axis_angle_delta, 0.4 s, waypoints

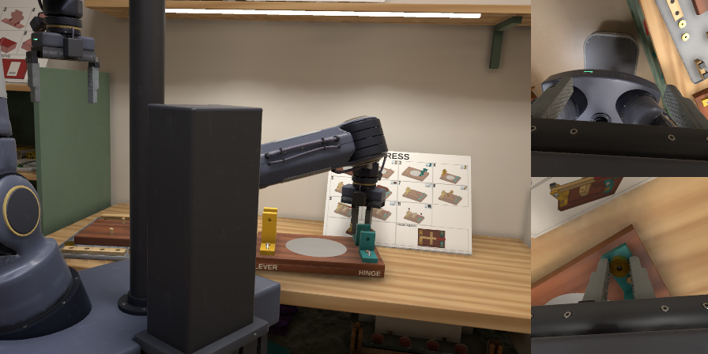R -24 -729 65, 1 -1 -100, -98 -18 -1, 24. L 303 -53 404, 0 0 -100, 0 -100 0, 110. Base. Camera -648 466 436, 62 -76 -17, -77 -64 4

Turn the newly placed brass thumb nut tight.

right position: 0.0 0.0 0.0; rotation: 0.02 -0.01 -1.00 48.0; gripper: 0.0
left position: 0.0 0.0 0.0
